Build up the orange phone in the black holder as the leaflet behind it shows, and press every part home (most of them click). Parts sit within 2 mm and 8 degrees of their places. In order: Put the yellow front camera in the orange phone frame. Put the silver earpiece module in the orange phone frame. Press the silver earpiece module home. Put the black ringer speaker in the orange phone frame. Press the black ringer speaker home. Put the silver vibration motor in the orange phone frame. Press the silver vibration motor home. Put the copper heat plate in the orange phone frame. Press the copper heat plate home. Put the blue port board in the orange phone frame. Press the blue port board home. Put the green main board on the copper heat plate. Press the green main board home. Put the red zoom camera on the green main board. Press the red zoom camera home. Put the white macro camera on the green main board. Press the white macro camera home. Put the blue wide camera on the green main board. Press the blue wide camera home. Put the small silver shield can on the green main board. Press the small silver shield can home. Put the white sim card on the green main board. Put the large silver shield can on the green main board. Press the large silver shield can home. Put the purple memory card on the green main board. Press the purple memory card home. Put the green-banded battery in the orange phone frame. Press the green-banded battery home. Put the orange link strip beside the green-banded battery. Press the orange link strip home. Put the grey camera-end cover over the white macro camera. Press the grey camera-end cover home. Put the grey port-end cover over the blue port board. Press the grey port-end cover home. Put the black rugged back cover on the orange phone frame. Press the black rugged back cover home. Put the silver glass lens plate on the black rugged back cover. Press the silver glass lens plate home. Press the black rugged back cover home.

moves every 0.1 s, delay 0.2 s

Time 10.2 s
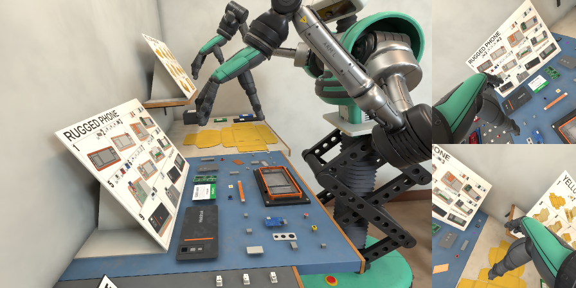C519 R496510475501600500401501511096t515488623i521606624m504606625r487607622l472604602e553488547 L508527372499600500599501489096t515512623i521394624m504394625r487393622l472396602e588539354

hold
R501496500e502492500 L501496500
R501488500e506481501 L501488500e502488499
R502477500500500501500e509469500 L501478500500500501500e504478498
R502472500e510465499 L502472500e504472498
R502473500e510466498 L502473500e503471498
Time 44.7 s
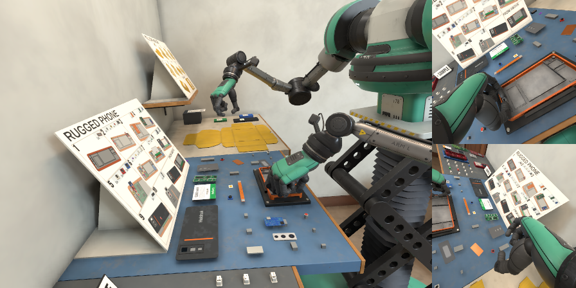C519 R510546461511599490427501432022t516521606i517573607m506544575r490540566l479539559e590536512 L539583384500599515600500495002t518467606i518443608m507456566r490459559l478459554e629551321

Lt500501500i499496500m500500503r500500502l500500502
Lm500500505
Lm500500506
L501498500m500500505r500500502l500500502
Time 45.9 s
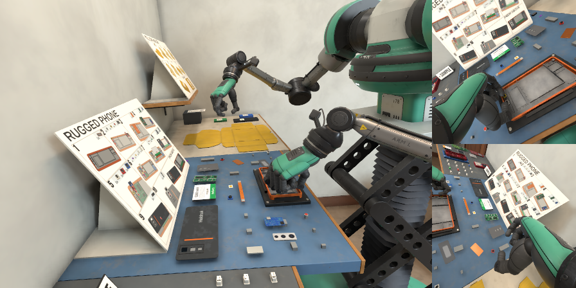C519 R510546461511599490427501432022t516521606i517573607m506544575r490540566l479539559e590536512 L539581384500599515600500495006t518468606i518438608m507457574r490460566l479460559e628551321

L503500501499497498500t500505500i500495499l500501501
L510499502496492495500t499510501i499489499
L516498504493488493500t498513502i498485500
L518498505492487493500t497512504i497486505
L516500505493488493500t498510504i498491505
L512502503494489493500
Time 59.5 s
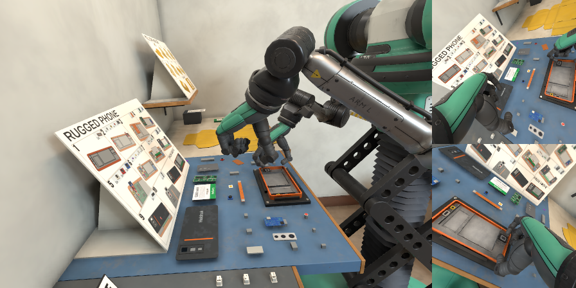C519 R543581421511599496401511499034t515514611i515582612m506543574r490540566l479539559e617558483 L515546359511599512575500433035t515488611i515418613m507457574r490460566l478461560e594543314

hold
R500500500
hold
hold
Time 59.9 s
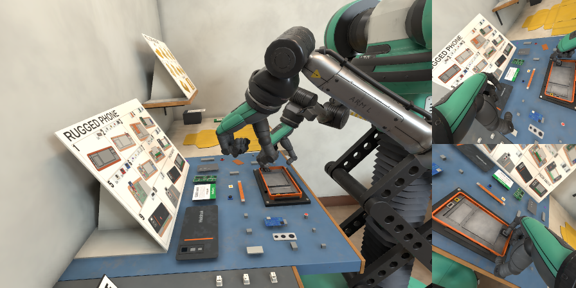C519 R545582422515599501401515500036t515512612i515582613m506543574r490540566l479539560e615558481 L515546359511599512575500433035t515488611i515418613m507457574r490460566l478461560e594543314

hold
R500500500
R500502500
hold
R500503500
R501503500
hold
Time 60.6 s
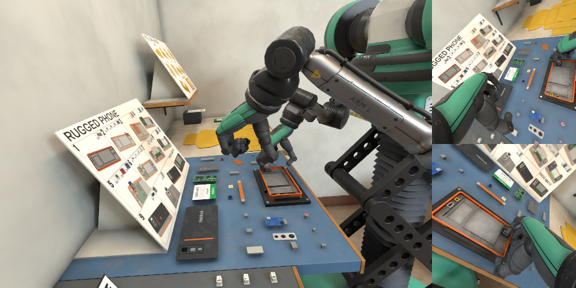C519 R545582421515599501401515500036t515512612i515582613m506543574r490540566l479539560e616558481 L515546359511599512575500433035t515488611i515418613m507457574r490460566l478461560e594543314

hold
hold
hold
hold
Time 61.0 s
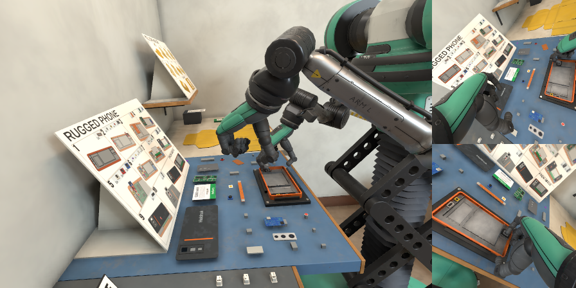C519 R545583421514599501401514500036t515512612i515581612m506543574r490540566l479539560e616558482 L515546359511599512575500433035t515488611i515418613m507457574r490460566l478461560e594543314

hold
hold
hold
Ri499501501
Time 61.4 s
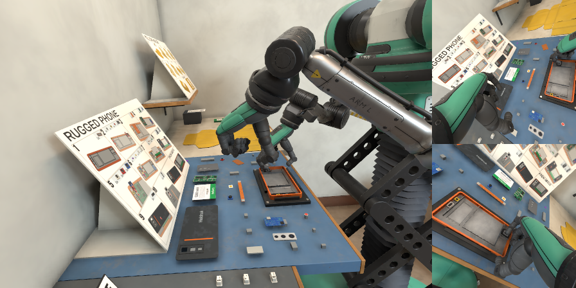C519 R545583421514599501401514500036t515512612i515581612m506543574r490540566l479539560e616558482 L515546359511599512575500433035t515488611i515418613m507457574r490460566l478461560e594543314

hold
R500501501 L500500500t501498497i500502497
R500493502500498500500 L505505500t502493495i502507495
R498483504499496500500 L510511501t502489496i502511496
R493475510498492501500 L517518502t502489498i502510498
R486473519497488502500i501500500 L522522502500501500500t501489499i501509499
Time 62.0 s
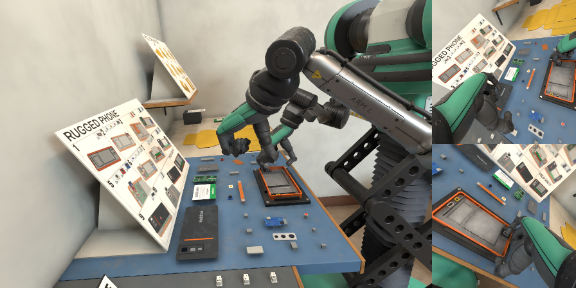C519 R545581422514599501401514498036t515512612i515582613m506543574r490540566l479539560e615558482 L516547359511599512575500434028t516483608i516423609m507457574r490460566l478461560e596544314

R480472528497485503500 L528529503500502500500
R477472534496483503500 L532533503i500505500
R475473536496482502500 L534537504500502500500t500497500i500505500e547508503
R474473537495482502500 L534536503t500501500i500501500e547506505
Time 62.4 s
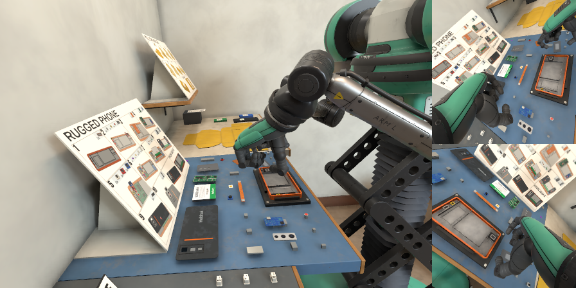C519 R538570430511599499403511480036t515512612i515582613m506543574r490540566l479539560e610555490 L526557360511599511574500432011t517471606i518434608m507457574r490460566l478461560e611547314

R473473537495482502500 L531534503500502500500t500502499i501504498m500500498r500500498l501499498
R474473536495482502500 L527530503t501500500i500502500m499500500r500500501l501500500
R474473535495482501500 L521525502500501500500t501500500i500501500r500500501
R475474535495482501500 L516520501t500497499i500502499m500500499r500500499l500500499
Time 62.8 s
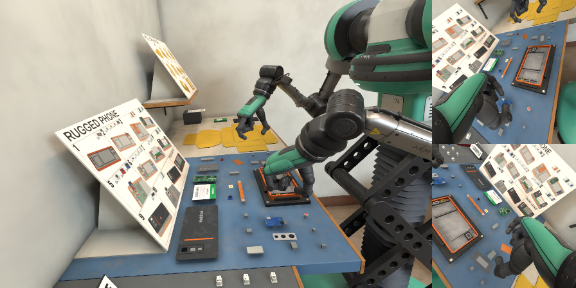C519 R527559444510599495411507455036t515512612i516582613m506543574r490540566l479539560e603550500 L539572362510599511572500431009t517471606i518438607m507457573r490460565l479461559e628548316

R477477532495484500500 L510516501500501500500t500497500i500501500m500500501r499500500l500500501
R481481526496487500500 L506513501t499498500i500502500m500499500l500499500
R489489515497492500500 L502509500i500500501m500500501r500500501l500500501
R496496506 Lt500499500i500501500
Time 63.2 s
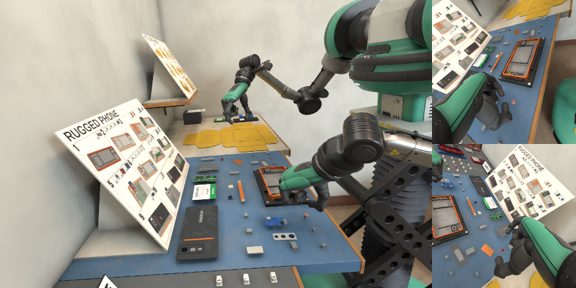C519 R517549457511599491424502435036t515512612i516582613m506543574r490540566l479539560e594544505 L544580363510599511572500430005t518468606i518439607m506457574r490460565l479461559e634548317

L500500500i500499500
hold
hold
hold
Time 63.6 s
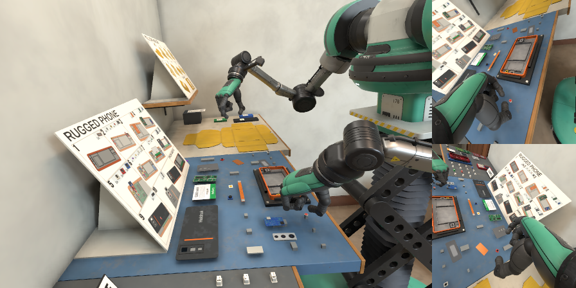C519 R515547460511599489427501432036t515512612i516582613m506543574r490540566l479539560e593543505 L545581363511599511571500430004t518467606i518439608m506457574r490460566l479461560e635548317

R500500499
R500500499 L500499500
hold
L500499500
hold
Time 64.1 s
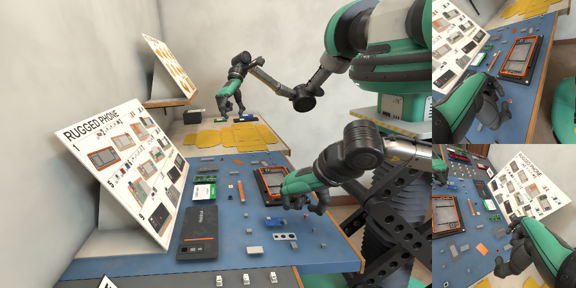C519 R515547460511599489427501432036t515512612i516582613m506543574r490540566l479539560e593543505 L545581363511599511571500430004t518467606i518439608m506457574r490460566l479461560e635548317

hold
L502504502
L504508504
L504510504
L503509503
R500500500 L502508502
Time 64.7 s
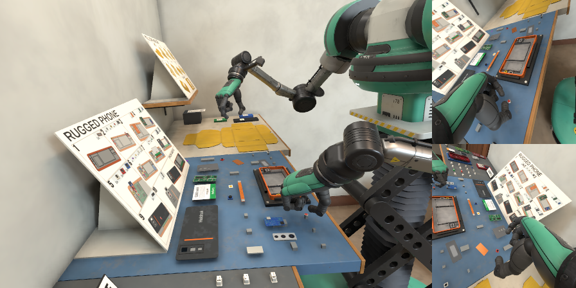C519 R515547460511599489427501432036t515512612i516582613m506543574r490540566l479539560e593543505 L545583364511599511571500430004t518467606i518439608m506457574r490460566l479461560e636548318

L501506501
L501504500
hold
L500500500
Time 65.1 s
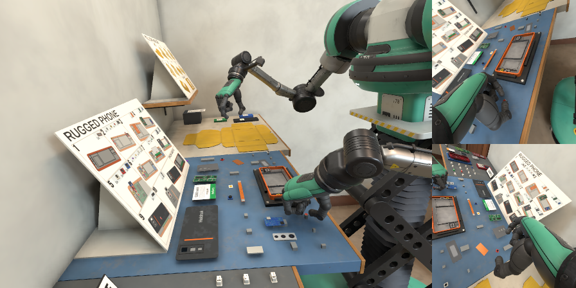C519 R515547460511599489427501432036t515512612i516582613m506543574r490540566l479539560e593543505 L546586365511599511571500430004t518467606i518439608m506457574r490460566l479461560e637548318

hold
Lt500498500i500502500
Lt500496500i500505500
hold
Lt500497500i501505500
Li501505500
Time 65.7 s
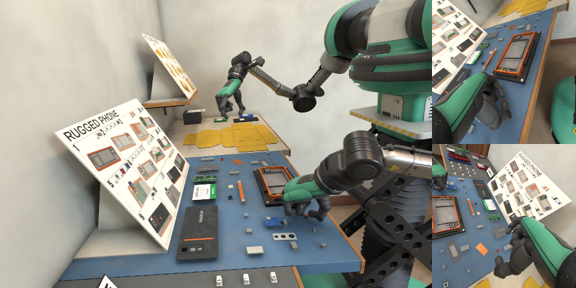C519 R515547460511599489427501432036t515512612i516582613m506543574r490540566l479539560e593543505 L546586365511599511571500430000t518464606i518441608m506457574r490460566l479461560e637548318

Lt500503500i500501500
Lt500501498i500502498m500500499r500500499l500500499
Li500501498m500500497r500500497l500500498
Lt500498499i500502499l501500497
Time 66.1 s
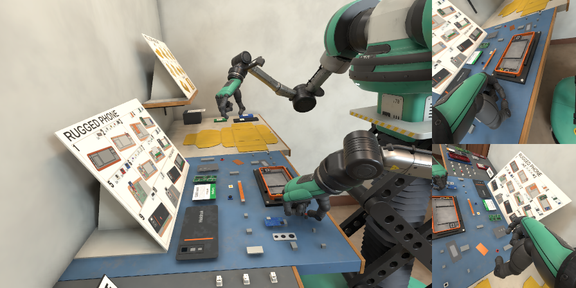C519 R515547460511599489427501432036t515512612i516582613m506543574r490540566l479539560e593543505 L546586365511599511571500430000t518465606i519445608m506457574r490460566l479461560e637548318

L500497500m500500497r500500497
L500495500m500500497r500499498l500499498
L500492500r500499498
L500490500l500499499
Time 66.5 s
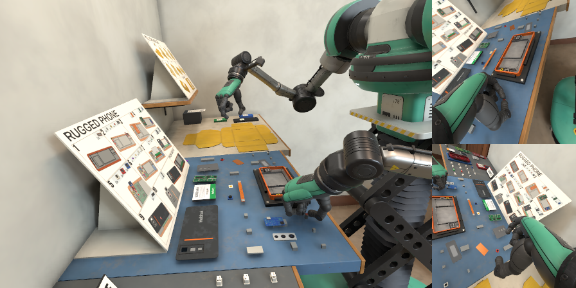C519 R515547460511599489427501432036t515512612i516582613m506543574r490540566l479539560e593543505 L546586365511599511571500430000t518465606i519445607m506457570r490460562l479461557e637548318

L500488500
L500488500m500499499
L500492500
hold
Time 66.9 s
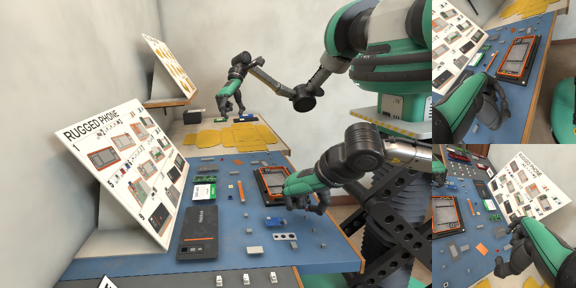C519 R515547460511599489427501432036t515512612i516582613m506543574r490540566l479539560e593543505 L546582365510599511571500430000t518465606i519445608m506457569r490459561l479460555e636547317

hold
hold
L499495506500504500500e494503502
L497491513500508500500
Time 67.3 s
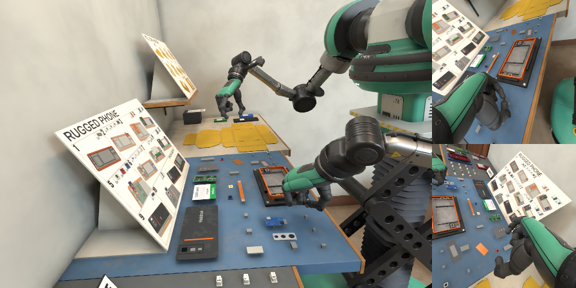C519 R515547460511599489427501432036t515512612i516582613m506543574r490540566l479539560e593543505 L546580365511599511571500430000t518465606i519445608m506456568r490459561l479460555e635547317

L494492525500512500500
L491496535500515500500
L489499543501517500500
L489500547501519500500
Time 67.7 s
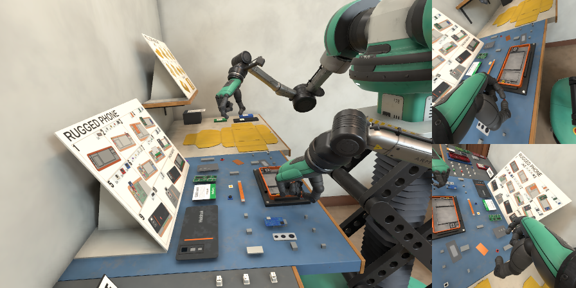C519 R515547460511599489427501432036t515512612i516582613m506543574r490540566l479539560e593543505 L544578374512599509560500420000t518465606i519445607m506456568r490459561l479460555e626550318

L489501548500519501500e457510524
L489501548500519501500e458508528
L489501548501519500500e459505531
L489500548501520500500
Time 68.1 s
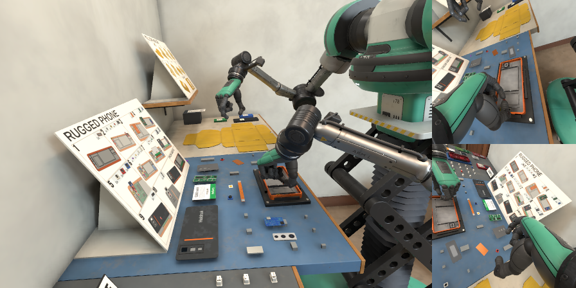C519 R515547460511599489427501432036t515512612i516582613m506543574r490540566l479539560e593543505 L538578393514599505537500407000t518465606i519445607m506456568r490459561l479460555e607554326

L490501545501518501500
L491501541500516501500
L493501533500513501500
L494501526500510500500
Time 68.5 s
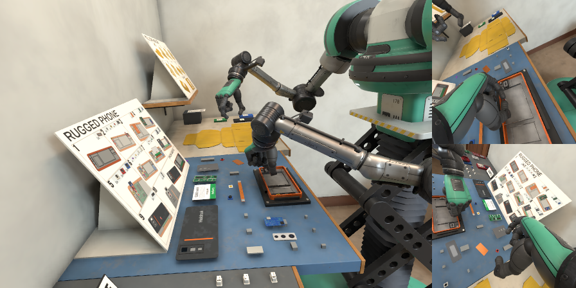C519 R515547460511599489427501432036t515512612i516582613m506543574r490540566l479539560e593543505 L534579411515599502511500401000t518465606i519445607m506456568r490459561l479460555e591553338

L496504517501506500500
L498505511e493497504
hold
hold
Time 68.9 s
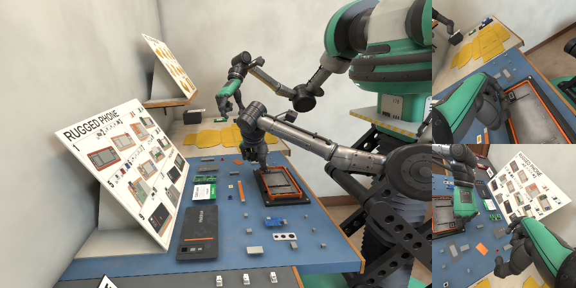C519 R515547460511599489427501432036t515512612i516582613m506543574r490540566l479539560e593543505 L532580419515599500501500400000t518465606i519445607m506456568r490459561l479460555e585551344

L500500500
hold
hold
L500503500500501500500
L500505500
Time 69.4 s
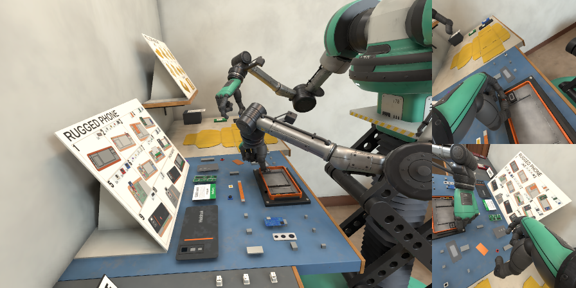C519 R515547460511599489427501432036t515512612i516582613m506543574r490540566l479539560e593543505 L531581419515599501501501400000t518465606i519445607m506456568r490459561l479460555e585551344

L500506500
L500505500
hold
hold
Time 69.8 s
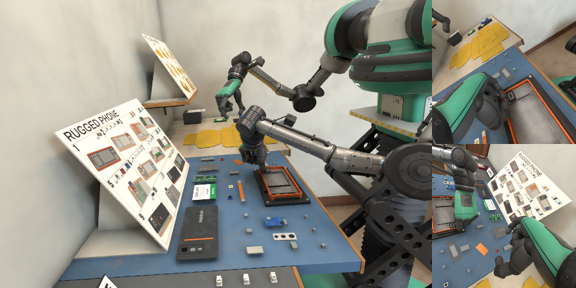C519 R515547460511599489427501432036t515512612i516582613m506543574r490540566l479539560e593543505 L531583419515599501500501400000t518465606i519445607m506456568r490459561l479460555e585551344

hold
L501500499
L501500499499500500500
hold
hold
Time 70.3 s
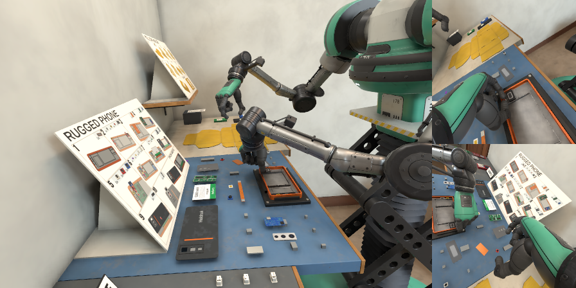C519 R515547460511599489427501432036t515512612i516582613m506543574r490540566l479539560e593543505 L532583419515599500500500400000t518465606i519445607m506456568r490459561l479460555e585551344

hold
Lt500499500i500501500
Lt500501500i500499500
Lt500502500i500498500
Lt500503500i500497500
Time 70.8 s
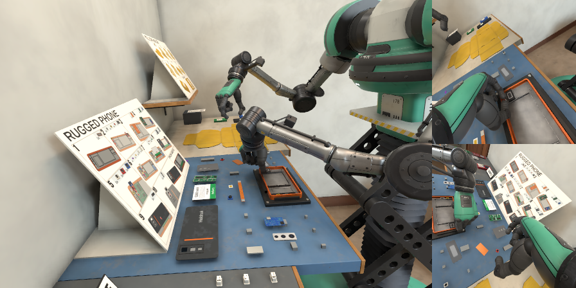C519 R515547460511599489427501432036t515512612i516582613m506543574r490540566l479539560e593543505 L532583419515599500500500400000t518465606i519445608m506456568r490459561l479460555e585551344

Lt500502500i499495500m500500502r500500502l500500502
Lt500500501r500501503
L500498500m500500502
L500496500m500500502r500500502l500500502
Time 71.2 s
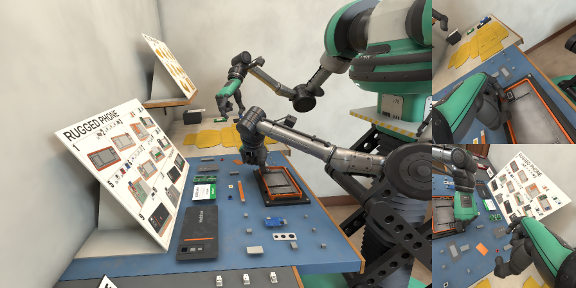C519 R515547460511599489427501432036t515512612i516582613m506543574r490540566l479539560e593543505 L532583419515599500500500400004t518467606i518441608m506456569r490459562l478460556e585551344

L500493500m500500502r500500502
L500492500m500500502
Lm500500502l500501501
Lm500500502l501501501
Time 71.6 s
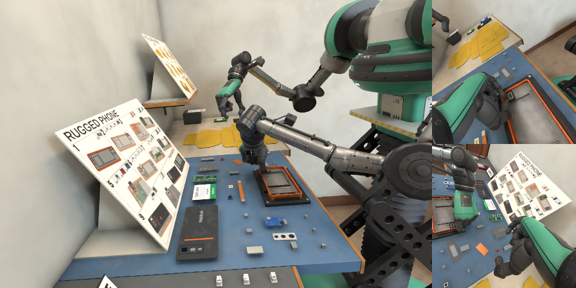C519 R515547460511599489427501432036t515512612i516582613m506543574r490540566l479539560e593543505 L532581419515599500500500400004t518467607i518439608m507456571r490460565l478460559e585551344

hold
Lm500500502
L501499499500499501500t500503500i500497500
L502499493497494503500t500509501i499492500
L504499486494489506500t499512500i498487500
